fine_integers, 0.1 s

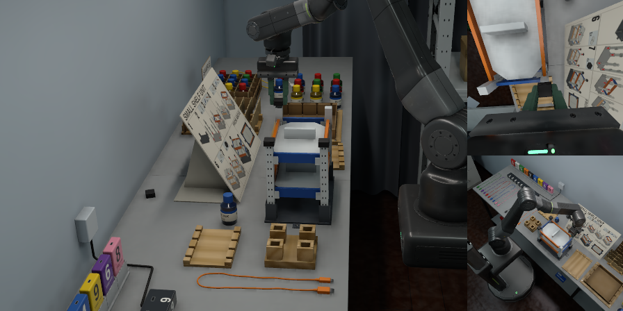R 498 -371 251, 0 0 -100, 100 0 0, 26. Base. Camera 283 1454 936, 17 -89 -42, -98 -17 -5
49752,-37089,25112,22161,22212,6,2577,0,0,0

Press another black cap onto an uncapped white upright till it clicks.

49737,-37129,24117,22150,22203,5,0,-1,0,-1
